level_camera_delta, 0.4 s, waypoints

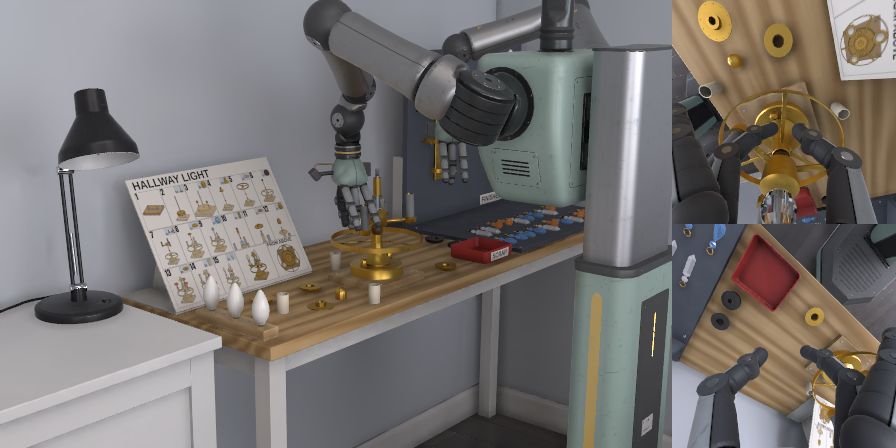R 277 416 2321, 0 100 1, 3 1 -100, 37, tips 0 -28 145, 23 103 129, 0 27 146, -23 102 129. L 27 483 2120, 1 100 0, -39 0 92, 15, tips 0 18 145, 23 -102 130, 0 -14 146, -23 -106 126. Base. Camera 630, 0 23 97, 100 0 0

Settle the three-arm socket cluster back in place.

R499501500500500500499t500500500i500500500m500499500r500500500 L496540496501501501505t500500500i500499500m500495501r500504503 B500500500
